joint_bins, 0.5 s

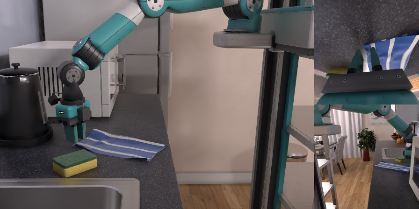R joints -24 86 51 2 45 53, 768 128 35, -2 -3 -100, -51 -86 4, 22. Torso joints 917. Camera 566 1057 369, -4 -97 -25, -100 4 1

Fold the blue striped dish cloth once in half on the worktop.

129 140 115 128 130 127 32 128
